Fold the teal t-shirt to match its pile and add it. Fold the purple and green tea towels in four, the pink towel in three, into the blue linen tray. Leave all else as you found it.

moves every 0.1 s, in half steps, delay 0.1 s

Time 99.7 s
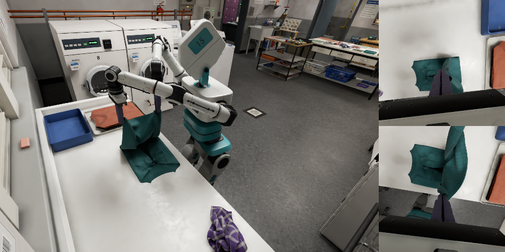C534 R463654504500600500439500579003e458576579 L418654471500600500439500579002e490607466

hold
L500500500
hold
hold
L500500500
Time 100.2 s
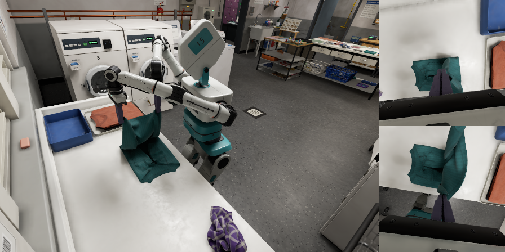C534 R462654505500600500439500579003e458576579 L418654471500600500439500579002e490608467

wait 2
Re492506501
Re470522500
Re452536499
Re448542497
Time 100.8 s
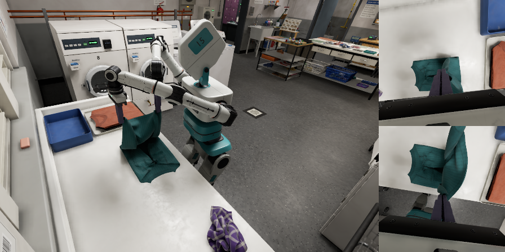C534 R463654505500600500439500579003e455578579 L418654471500600500439500579002e490608467

Re450546493
Re453548489
Re455550488
R503502496e466542483 L503502496
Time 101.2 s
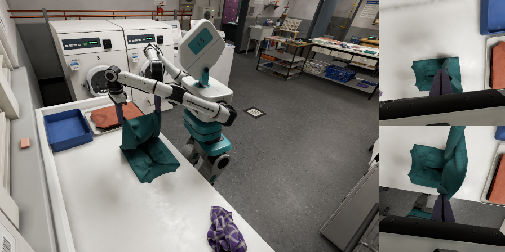C534 R462654505500600500439500579003e444588578 L418654471500600500439500579002e490608467

R510506487e487522478 L510506487
R520510474 L520510474
R529516464 L529514464
R532522458 L532520458
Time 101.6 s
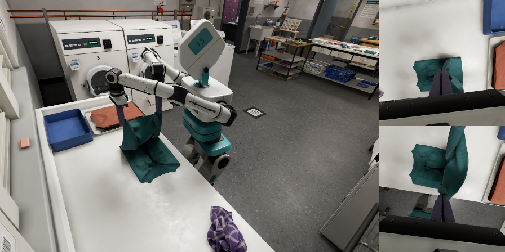C534 R465656501500600500439500579003e440593573 L421656467500600499439501579002e493605461

R532526458 L532522458
R532526460e507512452 L532526460
R530528462e507516452 L530528462500502500500
R528532461 L527530463
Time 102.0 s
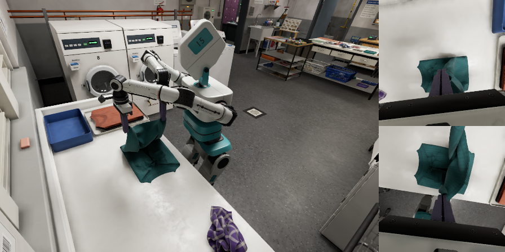C534 R471661493500600500439500579003e443594562 L427661459500600500439500579002e501601447

R527534463500502500500 L527534463
R525536465 L527538465
R525540465498500500500 L525540467
R523542467 L523540469
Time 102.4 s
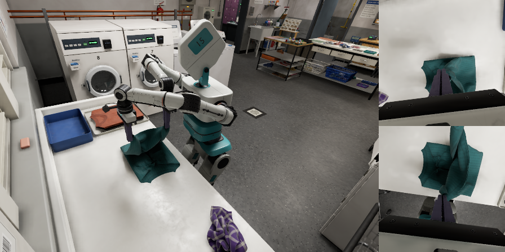C534 R478669484500600501440499580003e445597552 L434669451500600500440500580002e507602437

R521542469 L522542471
R519544468 L524544473
R519544468 L522546475
R518544470 L522546475
